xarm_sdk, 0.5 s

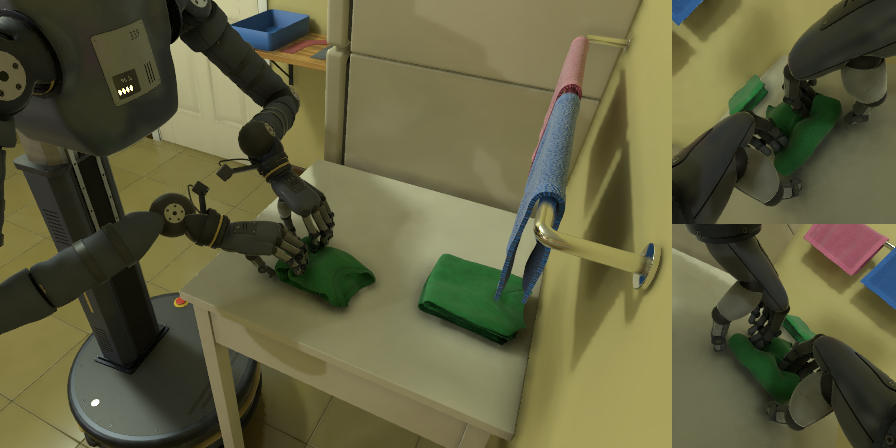R 430 -62 827, 39 17 -91, 82 38 42, 45, tips 14 17 124, 21 77 125, 4 77 125, -12 77 121, -27 79 109. L 434 23 821, 19 -8 -98, -91 35 -21, 45, tips 15 -17 124, 20 -77 125, 4 -77 125, -13 -77 122, -28 -79 109. Base. Camera 717 -635 1422, -25 75 -61, 94 34 4
right.set_servo_cartesian([429.8, -62.1, 827.2, 154.9, 0.2, 114.8])
right.set_gripper_position(396)
right.move_thumb(14.4, 17.0, 124.0)
right.move_index(21.0, 76.5, 125.0)
right.move_middle(3.8, 76.9, 125.3)
right.move_ring(-12.5, 77.4, 121.4)
right.move_little(-27.0, 79.0, 109.1)
left.set_servo_cartesian([434.3, 22.7, 820.9, -168.0, -0.2, -111.0])
left.set_gripper_position(397)
left.move_thumb(14.9, -17.4, 124.1)
left.move_index(20.3, -77.4, 125.2)
left.move_middle(3.6, -77.0, 125.3)
left.move_ring(-12.9, -77.1, 121.7)
left.move_little(-27.7, -79.3, 109.3)
base.move(0.0, 0.0, 0.0)

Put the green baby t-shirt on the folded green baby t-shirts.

right.set_servo_cartesian([431.2, -62.6, 823.7, 155.0, 0.2, 114.7])
right.set_gripper_position(240)
right.move_thumb(15.5, 31.5, 122.3)
right.move_index(21.0, 69.3, 124.5)
right.move_middle(3.8, 71.9, 124.8)
right.move_ring(-12.5, 71.5, 121.4)
right.move_little(-28.0, 74.0, 109.1)
left.set_servo_cartesian([433.9, 21.2, 817.4, -168.7, -0.1, -111.0])
left.set_gripper_position(240)
left.move_thumb(15.9, -31.9, 122.0)
left.move_index(20.8, -70.1, 124.5)
left.move_middle(4.1, -72.2, 124.3)
left.move_ring(-12.9, -72.1, 121.7)
left.move_little(-27.7, -74.3, 109.3)
